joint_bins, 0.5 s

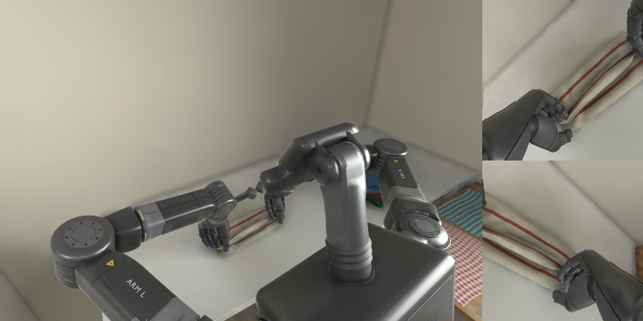R joints 111 51 -90 123 74 -87 76, 473 -173 26, -28 2 -96, 96 -7 -28, 21, tips 15 29 125, 21 64 125, 4 64 125, -13 65 122, -28 67 110. L joints 124 26 -104 113 81 -75 85, 477 36 29, -27 2 -96, -96 7 27, 20, tips 15 -29 124, 21 -65 125, 4 -64 125, -12 -65 122, -28 -66 110. Torso joints 115. Base. Camera -58 285 675, 73 -45 -51, -55 -84 -5

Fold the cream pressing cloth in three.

130 130 130 133 127 127 131 56 128 128 128 128 128 128 128 128 128 128 128 128 128 128 128 130 129 129 132 127 127 131 54 128 128 128 128 128 128 128 128 128 128 128 128 128 128 128 128 128 128 128
